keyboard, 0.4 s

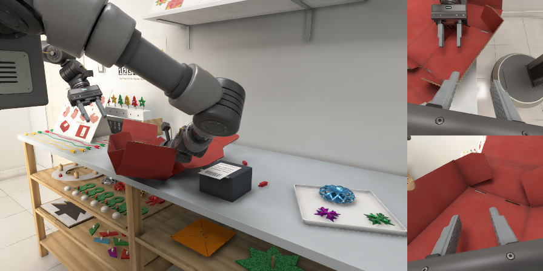R -220 289 944, -75 28 60, 63 0 78, 46. L -395 155 978, 51 76 -40, -74 15 -65, 50. Base. Camera 1149, 0 22 97, 100 -1 0

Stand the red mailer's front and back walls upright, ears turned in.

L> d20 f3 s35 i7 e15 l3
